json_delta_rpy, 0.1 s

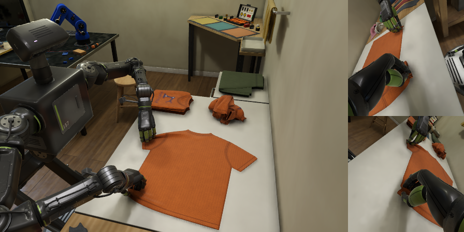R 389 -146 13, 0 4 -100, 7 100 4, 15, tips 16 39 120, 21 66 124, 4 71 124, -12 71 121, -28 73 109. L 331 156 17, 0 -1 -100, -38 93 -1, 0, tips 15 -53 119, 23 -57 127, 3 -55 125, -12 -49 122, -28 -51 109. Base. Camera 729 -707 776, -23 80 -56, 96 27 -2

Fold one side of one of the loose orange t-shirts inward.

{"right": {"position": {"x": 0.2, "y": 0.3, "z": 0.0}, "grip": 0.04, "thumb": {"thumb_x": -1.0, "thumb_y": -6.2, "thumb_z": 3.0}, "index": {"index_x": 0.0, "index_y": 1.9, "index_z": 1.3}, "ring": {"ring_x": 0.0, "ring_y": -2.4, "ring_z": 0.0}, "little": {"little_x": 0.0, "little_y": -1.6, "little_z": 0.0}}, "left": {"thumb": {"thumb_x": 0.5, "thumb_y": -1.3, "thumb_z": -0.5}}}
